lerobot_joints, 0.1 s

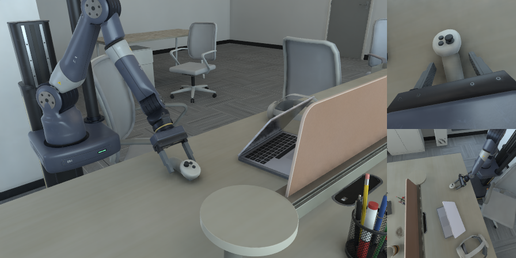R joints -39 43 108 -103 25 -45, 493 230 776, 67 1 -74, 1 -100 0, 76. Torso joints 406. Camera 1210 -247 1268, -74 55 -39, 61 79 -4
{"j1.pos": -38.9, "j2.pos": 42.6, "j3.pos": 108.0, "j4.pos": -103.1, "j5.pos": 25.4, "j6.pos": -45.3, "grip.pos": 69, "t1.pos": 406.1}

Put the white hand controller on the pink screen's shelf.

{"j1.pos": -38.7, "j2.pos": 43.0, "j3.pos": 107.8, "j4.pos": -103.8, "j5.pos": 25.4, "j6.pos": -44.8, "grip.pos": 69, "t1.pos": 406.1}
